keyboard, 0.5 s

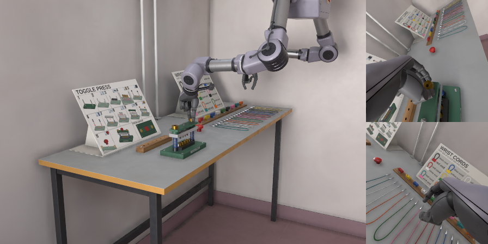R 378 314 2209, -3 99 -13, -97 0 25, 13, tips 15 27 125, 22 67 126, 5 43 74, -11 40 66, -27 38 59. L 39 366 1639, -1 100 -1, 10 -1 -100, 19, tips 16 -28 124, 22 -62 125, 5 -63 125, -12 -43 55, -28 -40 51. Base. Camera 496, 0 23 97, 100 0 0

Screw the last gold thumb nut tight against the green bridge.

R> x1 L> d1 e58 x15 thumb -1 -2 0 index -1 2 0 middle 0 2 -1
